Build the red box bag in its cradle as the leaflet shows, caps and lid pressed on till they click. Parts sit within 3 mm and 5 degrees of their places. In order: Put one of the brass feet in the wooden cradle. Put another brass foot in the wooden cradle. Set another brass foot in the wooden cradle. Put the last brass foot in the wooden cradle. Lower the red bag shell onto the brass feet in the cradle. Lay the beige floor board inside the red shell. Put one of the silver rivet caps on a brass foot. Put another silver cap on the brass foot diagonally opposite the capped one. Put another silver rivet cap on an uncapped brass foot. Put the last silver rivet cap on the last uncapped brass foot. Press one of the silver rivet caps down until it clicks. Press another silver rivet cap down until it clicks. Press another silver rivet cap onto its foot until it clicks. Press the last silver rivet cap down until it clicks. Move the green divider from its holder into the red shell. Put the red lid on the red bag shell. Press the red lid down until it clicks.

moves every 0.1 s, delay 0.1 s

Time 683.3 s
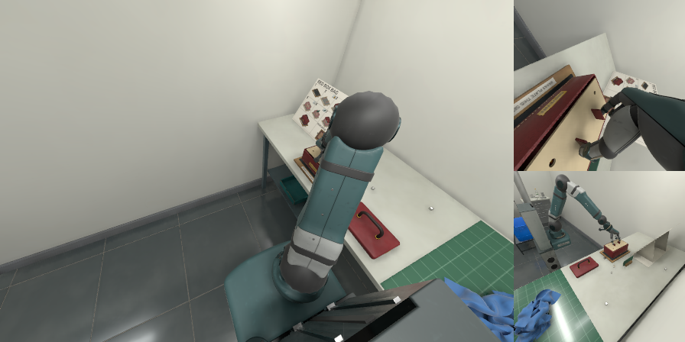C550 R586653404553584509472508596041t516507624i515583625m506545563e544546311 E477549

hold
R500502499
hold
R500500500t499510500
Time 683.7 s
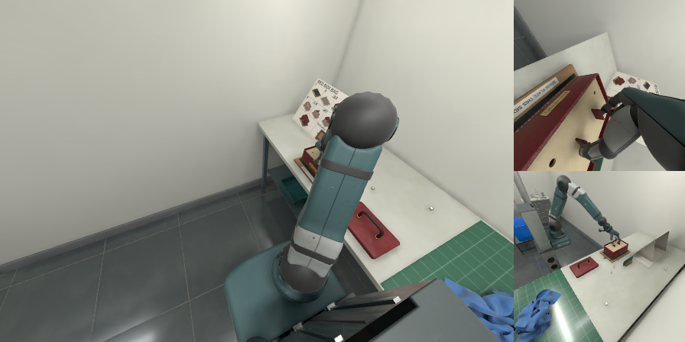C550 R586655404553584509472508596041t516507624i515583625m506545563e545547312 E477549

hold
hold
R500511500
R500522500
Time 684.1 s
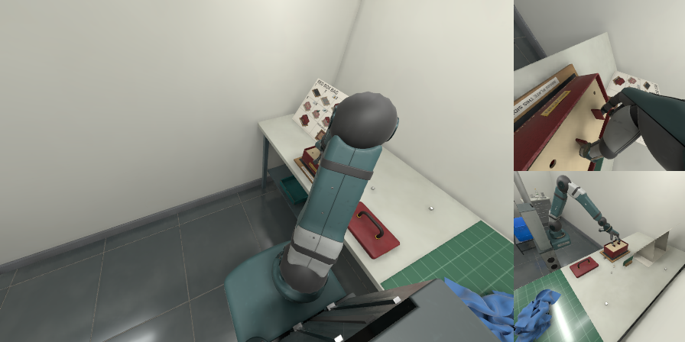C550 R586655404553584509472508596041t515507625i515583625m506545563e545547312 E477549

R500527500
R500525499
R499517499
R499509500
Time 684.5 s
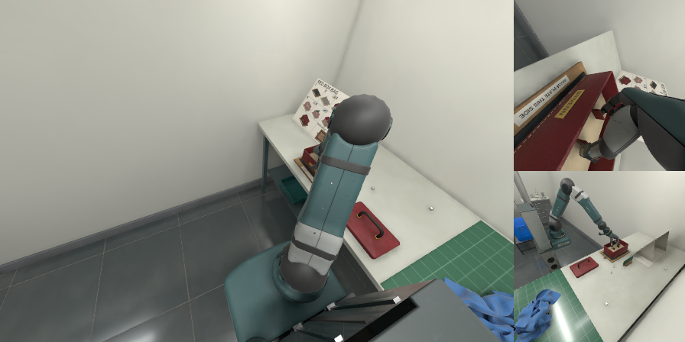C550 R586665404553584508472508596041t515507625i515583625m506545563e547551318 E477549

R500504500
R500504500
hold
R500501500
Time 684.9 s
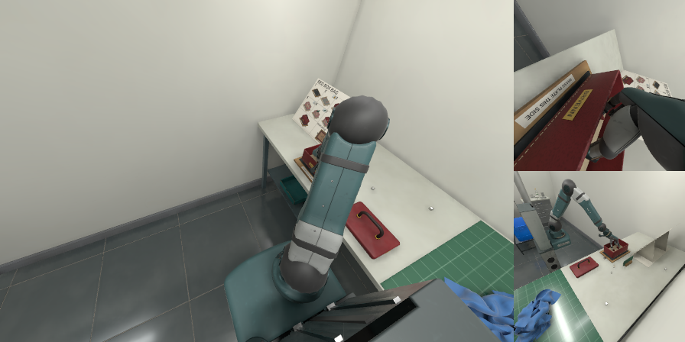C550 R586668404553584509472508596041t515507625i515583625m506545563e548552320 E477549

hold
hold
R500503500
R500505500t500508500i500492500
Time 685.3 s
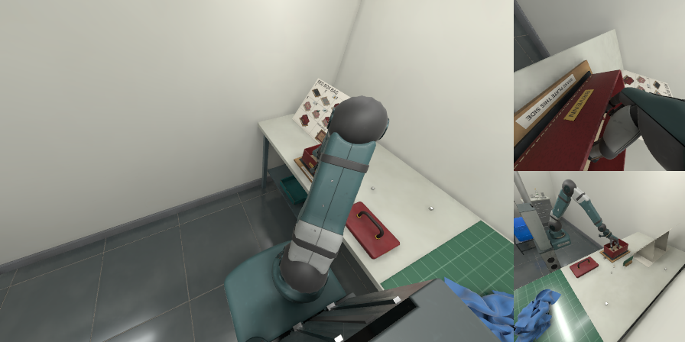C550 R586668404553584509472508596041t515507625i515583625m506545563e548552320 E477549

Rt500503500i500497500
Rt500499500i500501500
Rt500497500i500503500
Rt500495500i501505500
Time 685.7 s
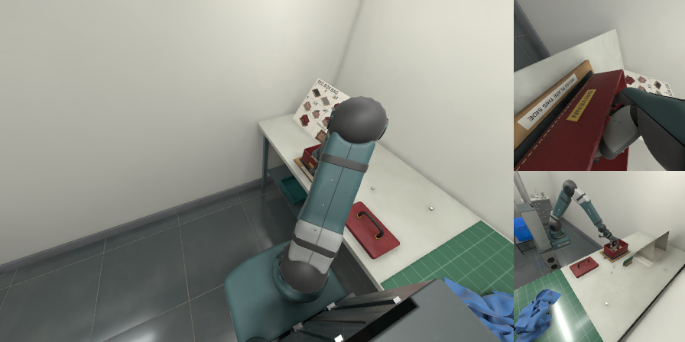C550 R585670404553584509472507596043t515506625i515584625m506545563e548553321 E477549

Rt500493500i500509500m500499505
Rt500497500i500506500m500498507
Rm500499507
Rm500500506
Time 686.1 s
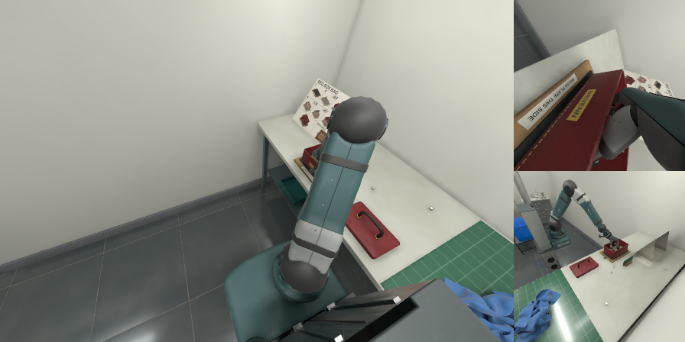C550 R585670404553584509472508596052t515501625i515592626m506543568e548553321 E477549

Rm500501504
hold
Rm500500502
hold
R500498500
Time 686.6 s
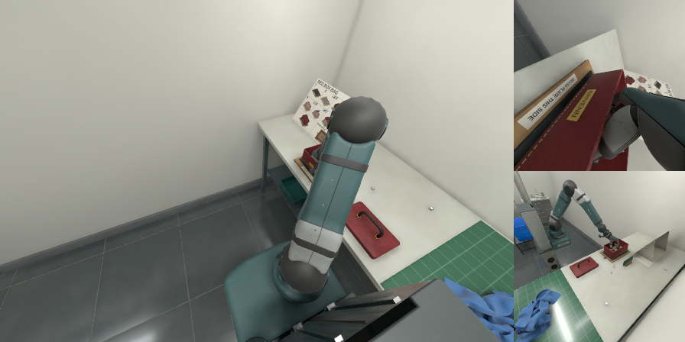C550 R586670404553584509472508596052t515501625i515592626m506543574e548553321 E477549

R500486500
R500471500t500505500i500495500
R500457499t500511500i500489500
R502450499500501500500t500511500i500489500
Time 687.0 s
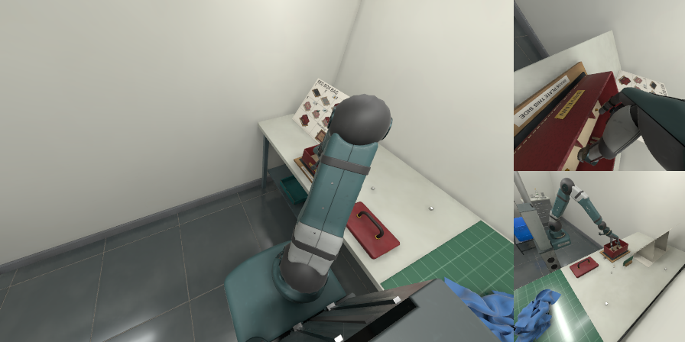C550 R585662404553584509472508596047t515504625i515589626m506543575e547550317 E477549

R511455495500504502500t500510500i500489500
R522465489500509504500t500510500i500489500
R533480484501514506500t500509500i500489500
R540491481501516507500t500509500i500494500
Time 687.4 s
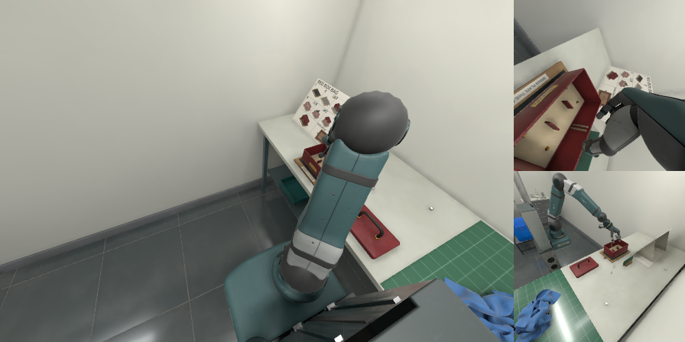C550 R591644401550586505481506598026t515517625i515574626m506543575e544544307 E477549

R543498479501517507500t500500499i500497499
R544499478502518507500t501504499i501492499m500500498
R544500478502518507500t500501500i500498500m499500500
R544500478502518506500t500505499i500496499m500500499
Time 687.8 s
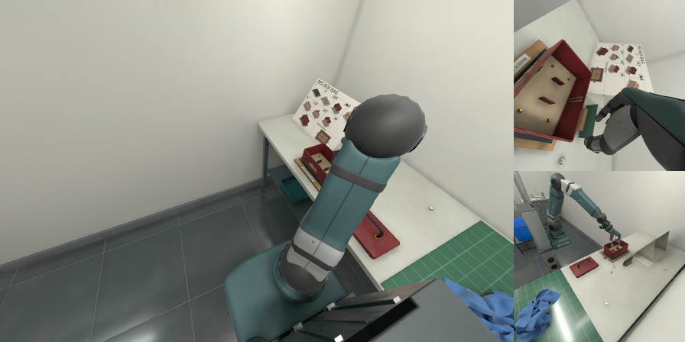C550 R608643392541591495506503600017t515523624i516566625m506543573e548544304 E477549

R544500477502517506500t500502500i499502500m500500501
R544499477503518506500i500499500
R544500477503518506500t501504499i501495499m500500498
R545502477503517506500t500501500i500499500m500501500
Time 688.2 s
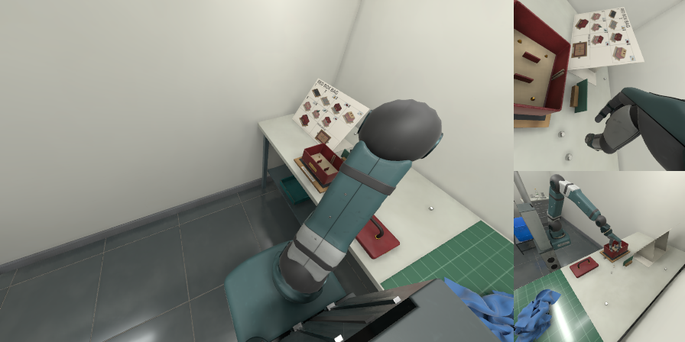C550 R626643384529595489531501595014t515525624i515566625m506543574e555546304 E477549

R544510477503517506500t500499501i499504501m500500501
R541520478503516505500i499505501
R530534484502511504500
R517544490501506502500
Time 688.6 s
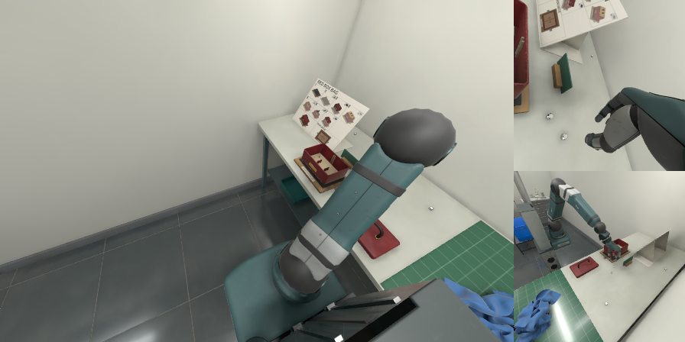C550 R643649375518598487553502585015t515525625i515568625m506543574e564550305 E477549

R507542495
R502533497
R500522499
R500515500
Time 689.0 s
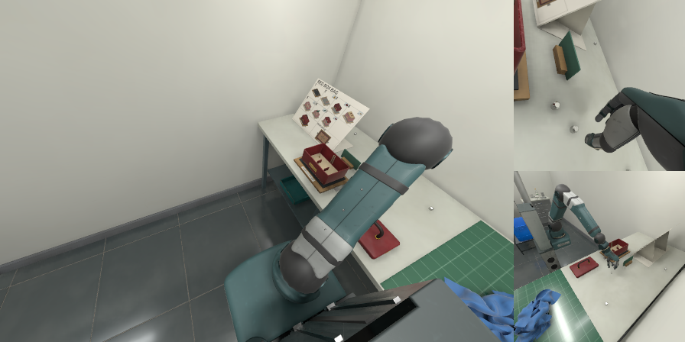C550 R645665373516598487555502583016t515525625i515568625m506543574e571556310 E477549

R500509500500500500500
R500505500
hold
hold
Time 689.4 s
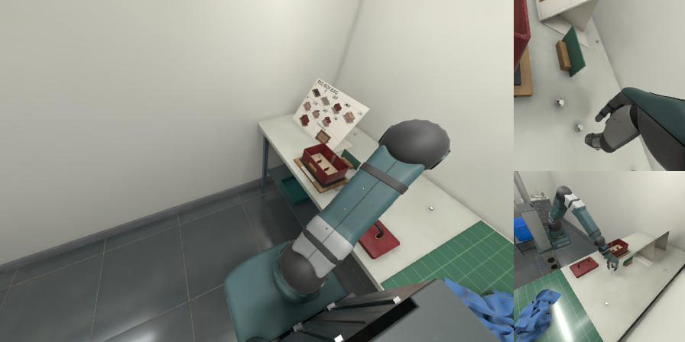C550 R645669373516598487555502583016t515525625i515568625m506543574e573558311 E477549

hold
R498511501
R496522502
R497522502
R498514501
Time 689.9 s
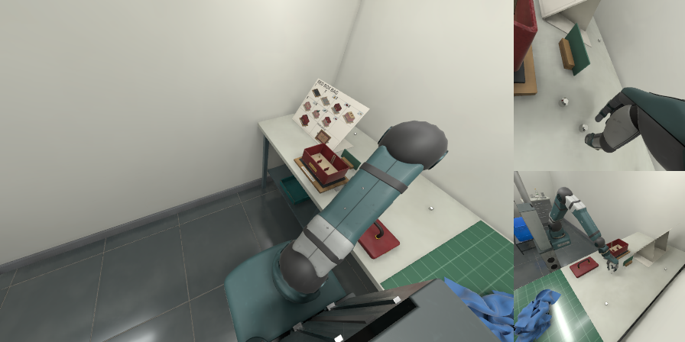C550 R645673374516598487555502583016t515525625i515568625m506543574e575560313 E477549

R499510500
R499509500
hold
R500502500500500500500
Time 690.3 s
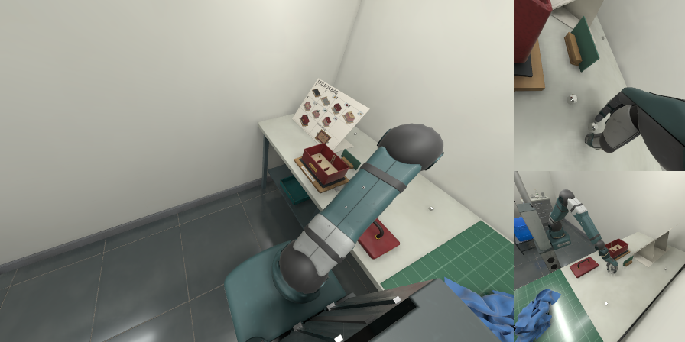C550 R644678374516598487555502583016t515525625i515568625m506543574e576563314 E477549

hold
R500502500
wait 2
R500501500
R501500500t500507500i500496500
hold
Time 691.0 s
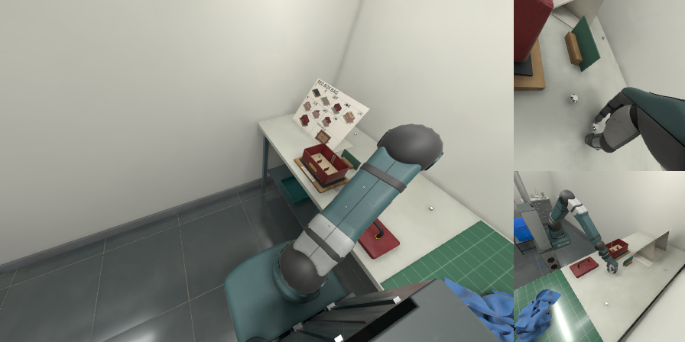C550 R644679374516598487555501583015t515525625i515568625m506543574e576563315 E477549

R501500500t500506500i500495500
Rt500505500i500495500
R500500500t500505500i501495500
Rt500505500i501495500
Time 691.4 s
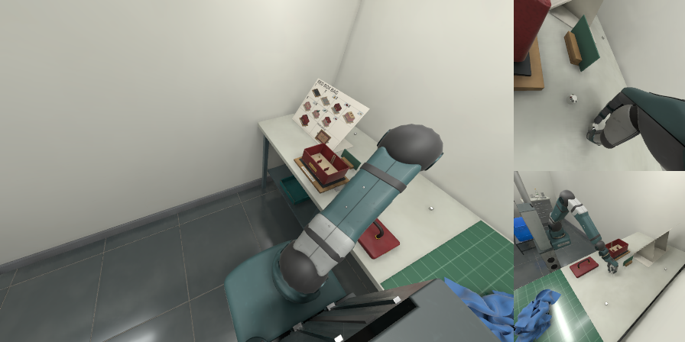C550 R645679374516598487555502583006t515532625i515563625m506543574e577563314 E477549

Rt500503499i500497499
Rt501506498i501493498m500500498
Rt501510496i502490496m500500497
Rt501511496i502490496m500500497
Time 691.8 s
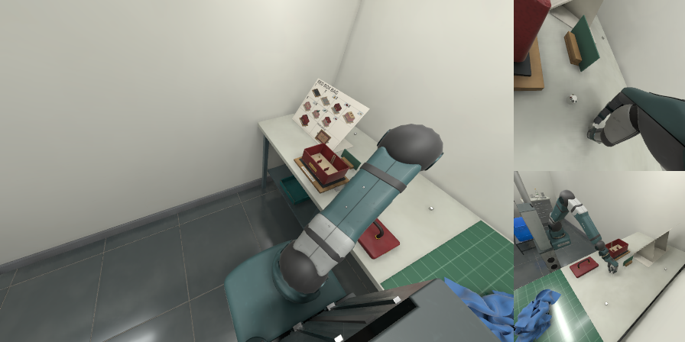C550 R645679374516598487555502583003t515534625i515561626m506543574e576563314 E477549

Ri502489497m500500497
Rt501511497m500500497
Ri501489497m500500497
Rm500500497
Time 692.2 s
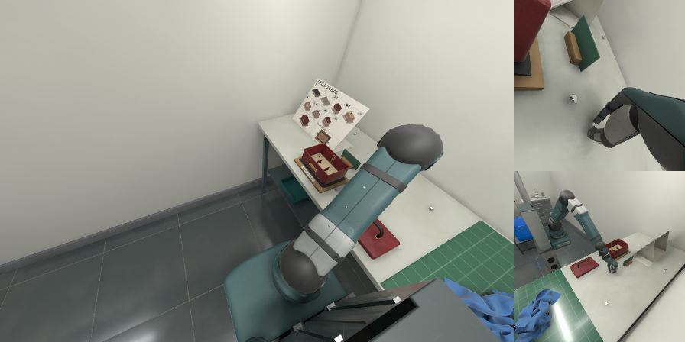C550 R645679374516598487555502583002t515535624i516561625m506543570e577563314 E477549

hold
R500498500m500500497
R500486500
R500472500m500500497
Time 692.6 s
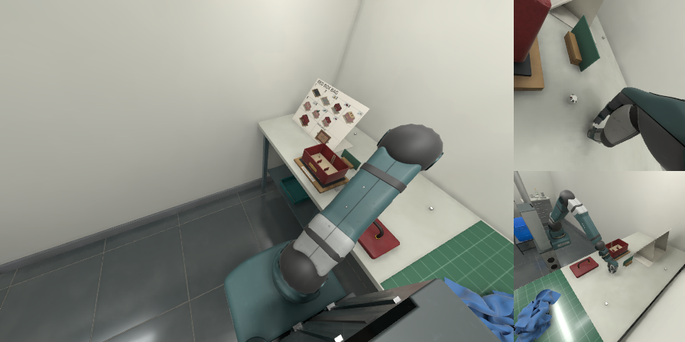C550 R644679374516598487555502583002t515535624i515560625m507544567e576563314 E477549

R500459500
R499451500
R497448501500499500500m500501499
R492449503
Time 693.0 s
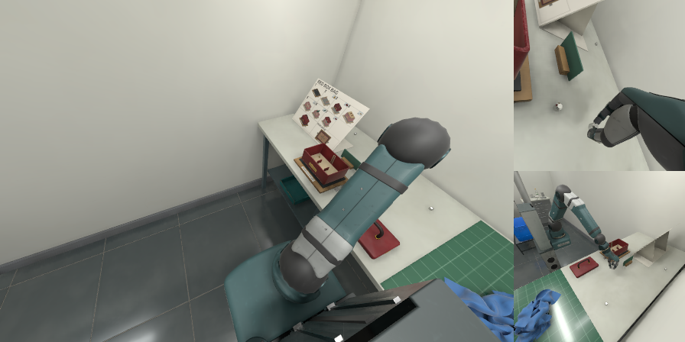C550 R644663374516598487555502583002t515535624i515560625m507544564e571556309 E477549

R479458508500496500500
R466469514501494499500
R456482518501492499500
R452492520501491500500
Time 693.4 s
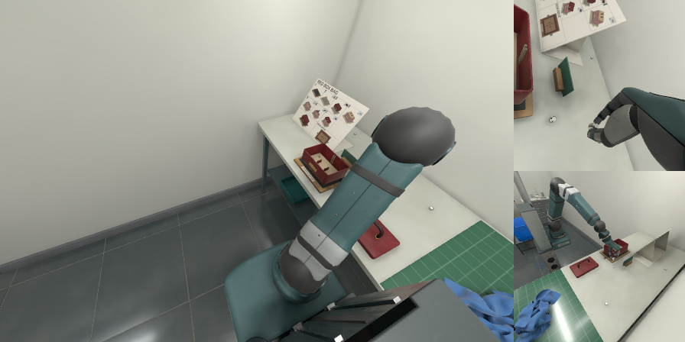C550 R636645377518598489551501586003t515535624i515560625m507545563e561548304 E477549

R450498520501491500500
R449501521502491500500
R449505521502490500500
R452510520502491500500
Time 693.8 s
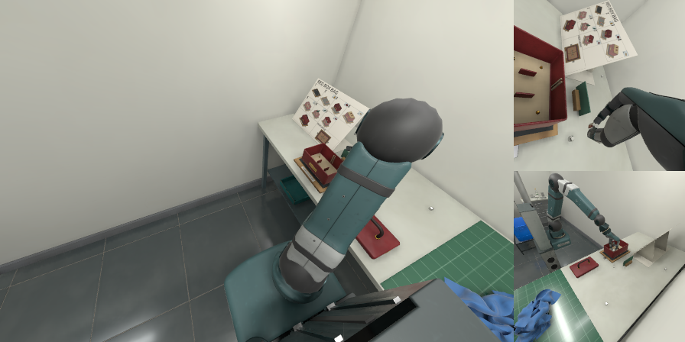C550 R616643385520598493539498592003t515535624i515560625m507545563e552544302 E477549

R464516515501493500500
R478521509501496500500
R489522505
R495520503500499500500
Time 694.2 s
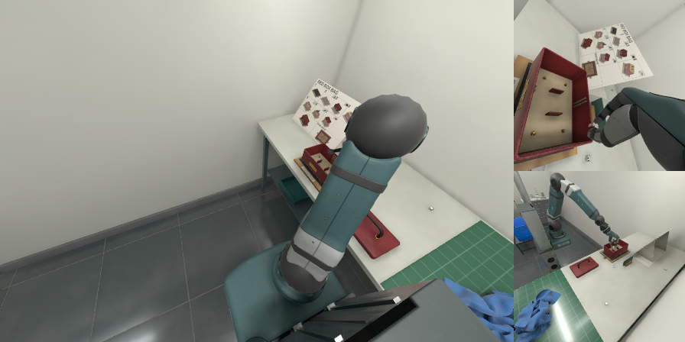C550 R601649391521598497529496596003t515535624i515560625m507545563e549544305 E477549

R498516501
R500512500
R500508500
R500505500
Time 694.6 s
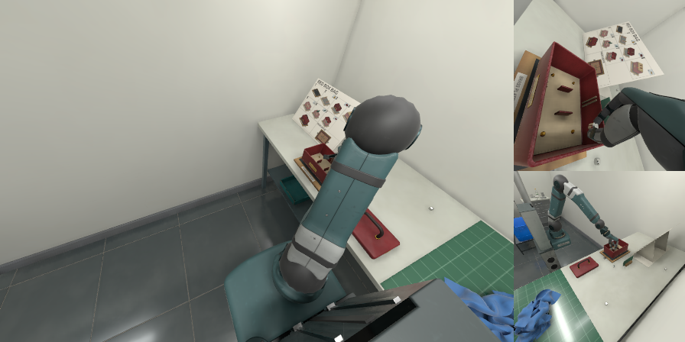C550 R600657391521598497528497596003t515535624i515560625m507545563e550546308 E477549

R500503500
hold
hold
R500500500
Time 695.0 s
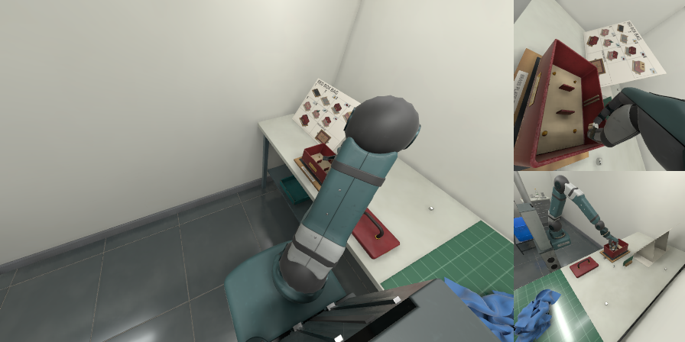C550 R600658391521598497528496596003t515535624i515560625m507545563e551547309 E477549

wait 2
R499510500
R498519500
R498522501
R499519501500500500500
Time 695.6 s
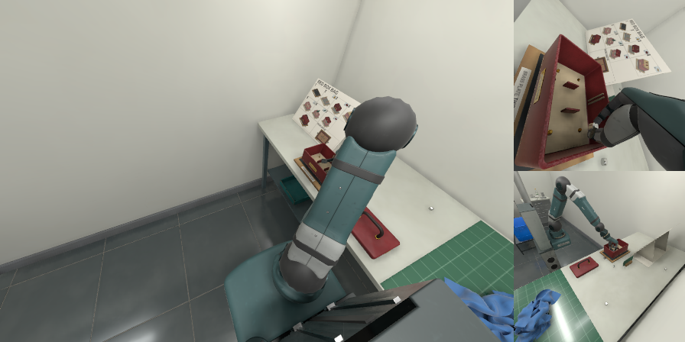C550 R600663391521598497528497596003t515535624i515560625m507545563e552548311 E477549

R499514500
R499510500
R500506500
R500505500
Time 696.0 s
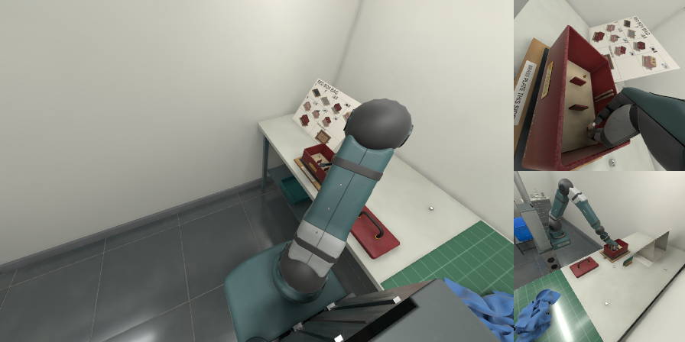C550 R600669392521598498528496596003t515535624i515560625m507545563e554551315 E477549

R500504500
R500503500
R500502500
hold
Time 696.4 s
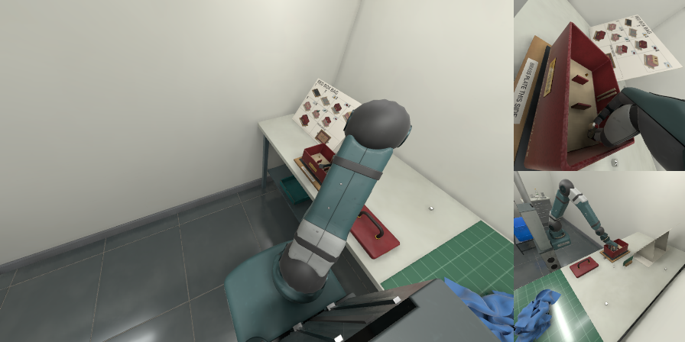C550 R600670392521598497528496596003t515535624i515560625m507545563e555552316 E477549

hold
Rt501508498i501492498
Rt500503499i500497499
Rt500499500i500501500
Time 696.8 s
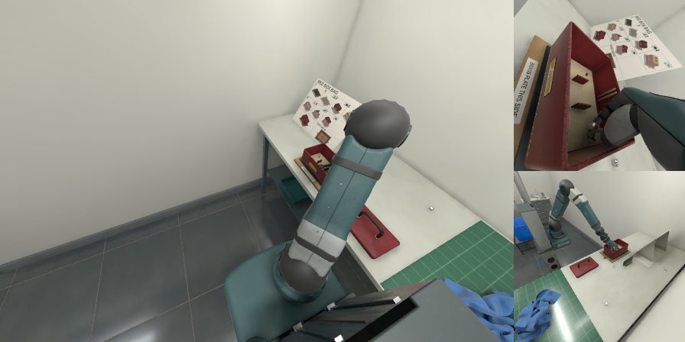C550 R600670392521598498528496596003t515535624i515561626m507545563e555552316 E477549

Rt500497500i500503500
Rt500495500i500505500
hold
Ri500501500
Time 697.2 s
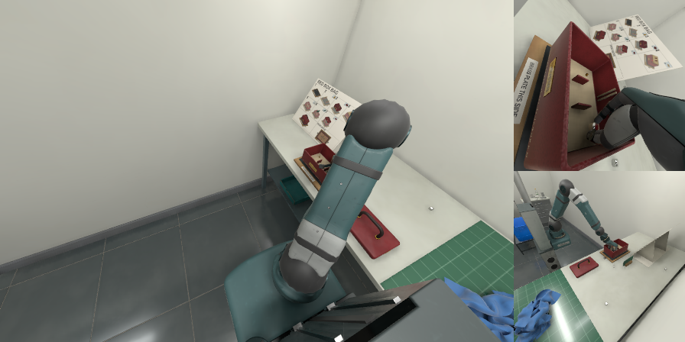C550 R600670392521598498528496596009t515531625i515565626m507545563e555552316 E477549

Rt500498500
R500499500
R500491500
R500480500t500495500i500503500m500500502
R500466499t500494500
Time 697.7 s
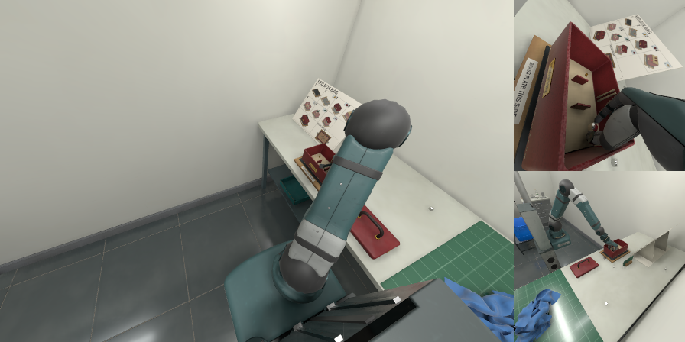C550 R600669392521598497528497596011t516529624i515565626m507545563e554551315 E477549

R501456500t500497500m500499507
R500448500m500500506
R496446501501500501500t500501500
R482453503503501503500m500500502
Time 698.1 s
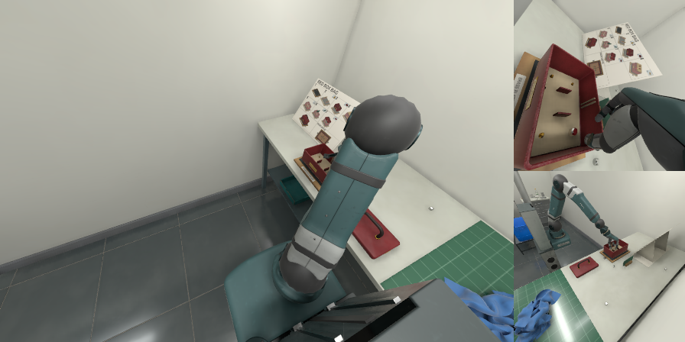C550 R600652392521598498528496596017t515524625i515568626m507544569e549545306 E477549

R467464507505501504500m499500502
R454479510506500506500m499500502
R447491511507500507500m500500502
R445497511507500508500m500500502
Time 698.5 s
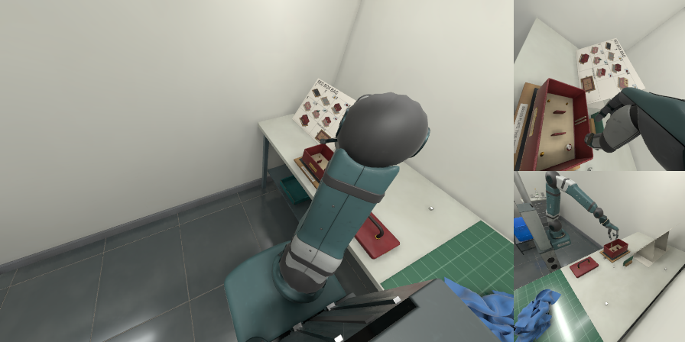C550 R588636394516599504529492595016t516525625i515569626m506544572e541540297 E477549

R444499512507500509500
R444500512507499509500m500500501
R443501512506499509500
R443501512506498510500
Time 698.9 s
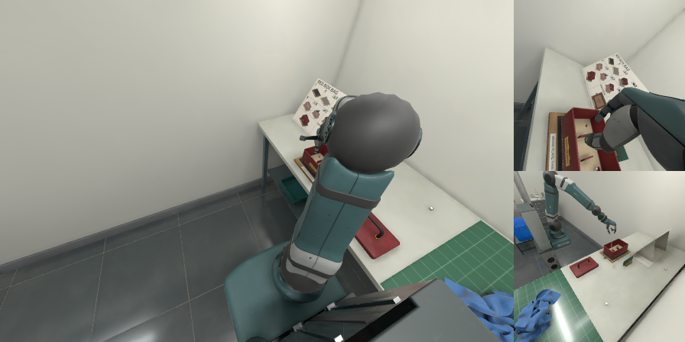C550 R565636398504599514530486594016t516525625i516569626m506544574e536539293 E477549

R443500512506498510500
R443500512506498511500
R443501512505498511500
R443501512505498512500
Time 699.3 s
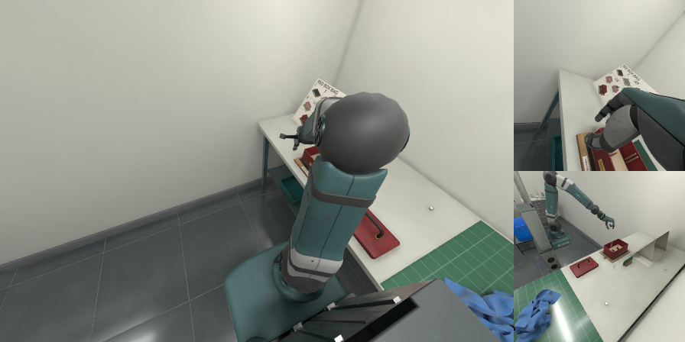C550 R542636403490597522530482594016t516525625i516569626m506544574e532538293 E477549

R443500512504498512500
R444501512504498512500
R444501512503498512500
R443501512503498513500
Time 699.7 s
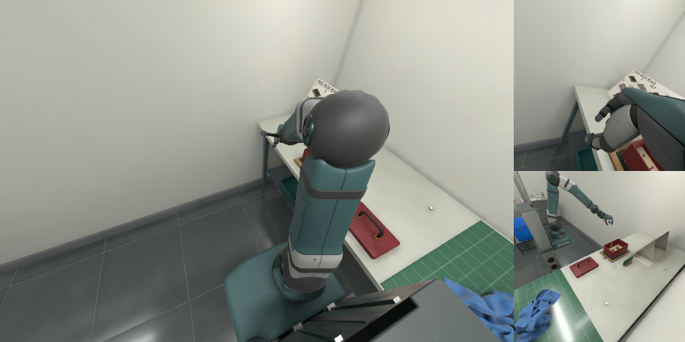C550 R518636408474593527531482593016t516525625i516569626m506544574e529539297 E477549

R447501511502499512500
R466500507502499508500
R486500502
hold
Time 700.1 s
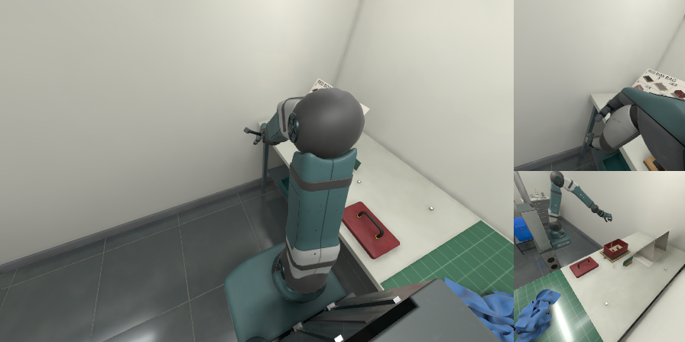C550 R498636412459587529532484593016t516525625i516569626m506544574e525541302 E477549

hold
hold
hold
B500500497
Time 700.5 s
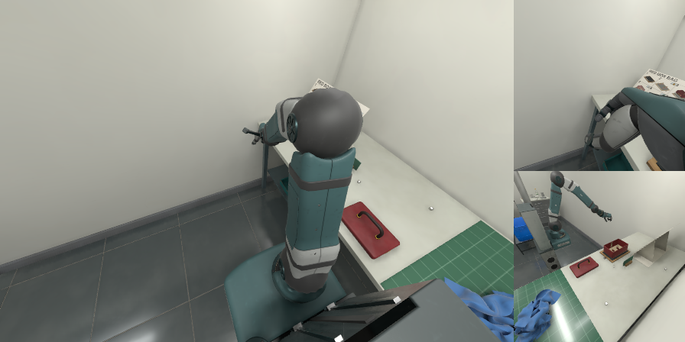C550 R497636412459586529532484593016t516525625i515569626m506544574e524541302 E477549

B500500488
B500500475
R501500501 B500500461
R502500501 B500500449
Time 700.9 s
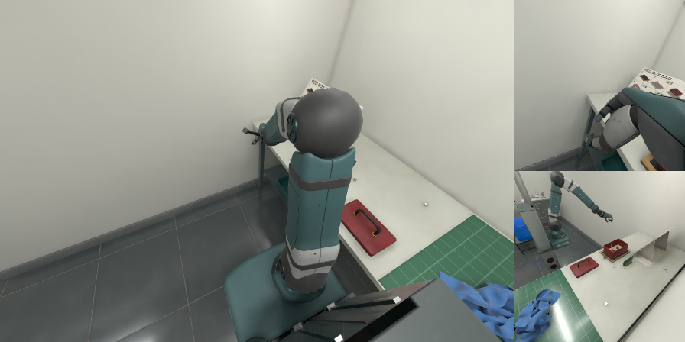C550 R497636412459586529532484593016t516525625i516569626m506544574e524541302 E477549

B500500439
B500500431
B500500426
R501500500 B500500423
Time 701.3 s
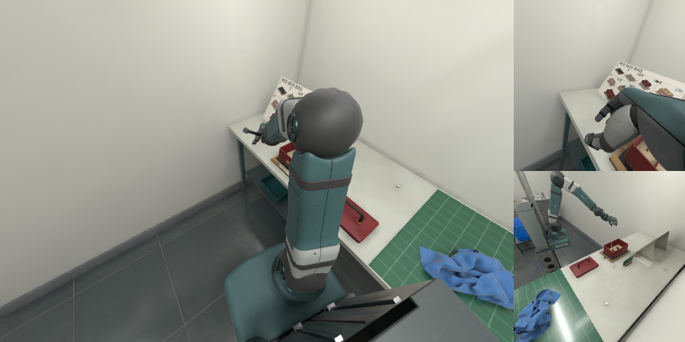C550 R498636412459586529532484593016t516525625i516569626m506544574e523541302 E477549

B500500422
B500500424
B500500428
R500500500500500500500 B500500435
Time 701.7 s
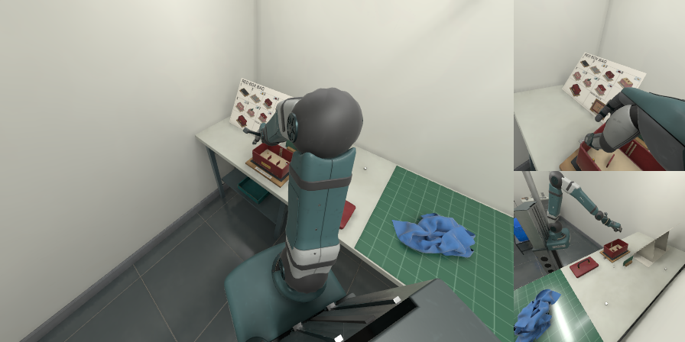C550 R498636412459586529532484593016t516525625i515569626m506544574e523541302 E477549

B500500444
R500500500 B500500455
B500500467
R499500499 B500500480
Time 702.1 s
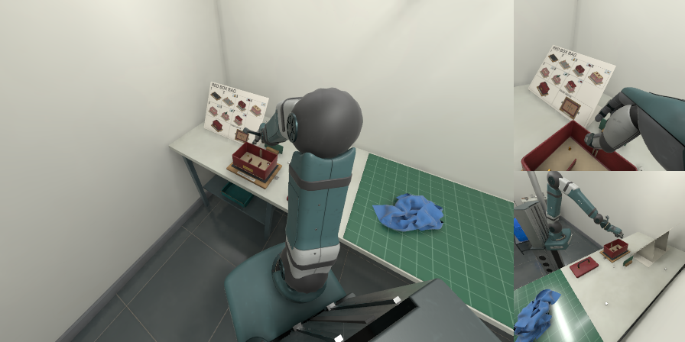C550 R498636412459586529532484593016t516525625i516569626m506544574e524541302 E477549

B501500491
R499500500 B503500490
B508500478
R501500501 B514500462
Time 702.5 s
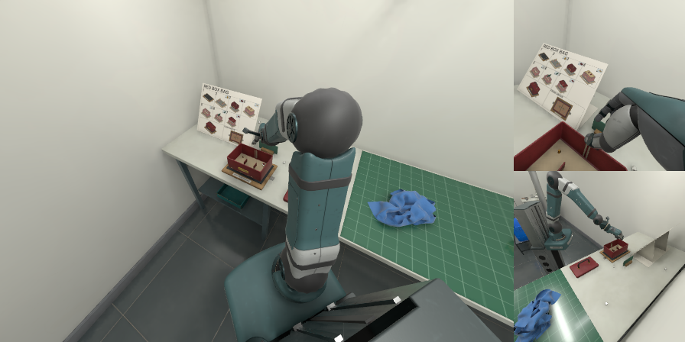C550 R497636412459586529532484593016t516525625i516569626m506544574e524541302 E477549

B519499448
B522499437
R501500500 B524498430
B526498427
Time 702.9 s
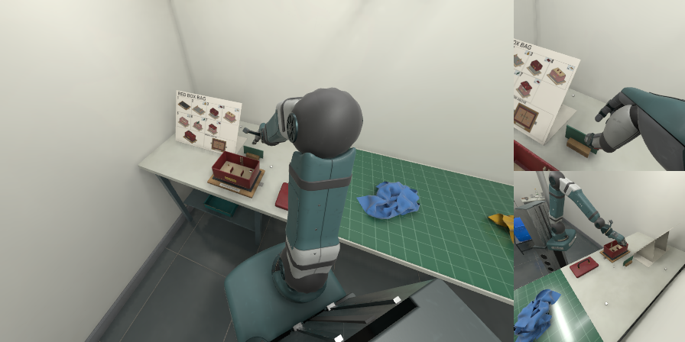C550 R498636412459586529532484593016t516525625i516569626m506544574e524541301 E477549

B527498425
B527498428
B525498432
B522499440
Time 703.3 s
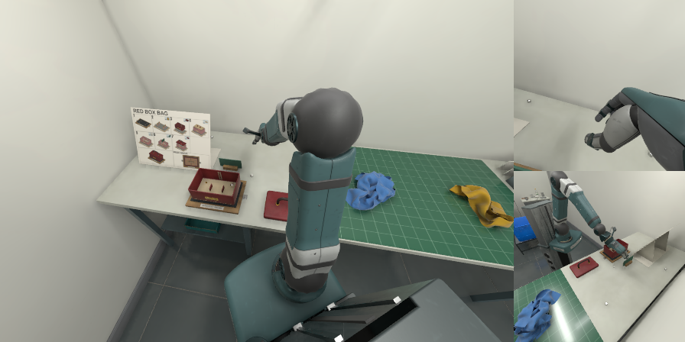C550 R498636412459586529532484593016t516525625i515569626m506544574e524541300 E477549

B518499450
B513499462
R500500500 B508499476
B503500490
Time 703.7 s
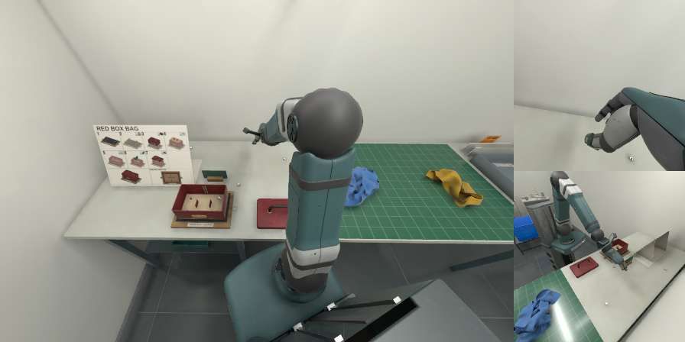C550 R498636412459586529532484593016t516525625i515569626m506544574e524541301 E477549

R499499499
hold
R500500500500500500500
hold
